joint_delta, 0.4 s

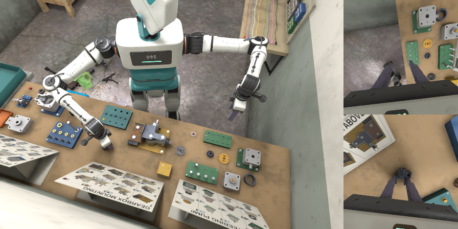R joints 73 55 -85 101 79 -83 106, 457 -282 15, 0 0 -100, -86 -51 0, 36. L joints 119 75 -105 106 101 -101 101, 401 400 213, -1 0 -100, 94 -34 -1, 60. Torso joints 396. Base. Camera 853 30 1090, -47 6 -88, 8 100 2

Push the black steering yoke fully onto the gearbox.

R510503507507508486502464 L500501500501500500500500 B500500500
